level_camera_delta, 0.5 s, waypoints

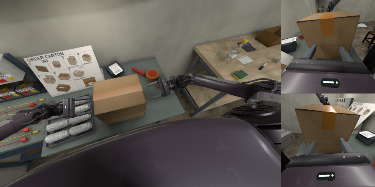R 63 574 342, -95 24 -20, -24 -18 95, 80. L -322 572 243, 93 24 28, 24 17 -95, 80. Base. Head -17 60. Camera 715, 0 87 50, 100 0 0

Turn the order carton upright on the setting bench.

R453505486499500500500 L549506513499500499500 B500500500
